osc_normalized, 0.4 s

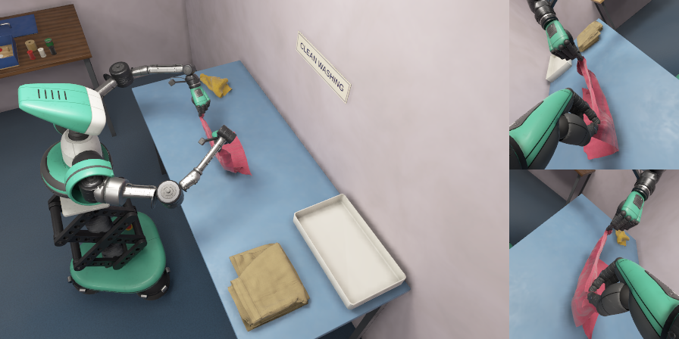R 599 -127 1000, 1 0 -100, 8 100 0, 0, tips 14 43 122, 16 55 124, 6 45 62, -10 43 56, -22 42 51. L 600 131 1000, 0 0 -100, -10 100 0, 0, tips 10 -45 121, 17 -52 124, 6 -45 63, -10 -43 56, -22 -41 51. Base. Camera 219 -1273 2320, 28 57 -77, 91 -42 2

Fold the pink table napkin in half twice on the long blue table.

[-0.160, 0.001, -0.145, -0.033, 0.007, 0.002, 1.00, 0.000, 0.000, 0.000, 0.000, 0.000, 0.000, 0.000, 0.000, 0.000, 0.000, 0.000, 0.000, 0.000, 0.000, 0.000, -0.158, 0.004, -0.150, 0.041, 0.006, -0.003, 1.00, 0.000, 0.000, 0.000, 0.000, 0.000, 0.000, 0.000, 0.000, 0.000, 0.000, 0.000, 0.000, 0.000, 0.000, 0.000, 0.000, 0.000, 0.000]
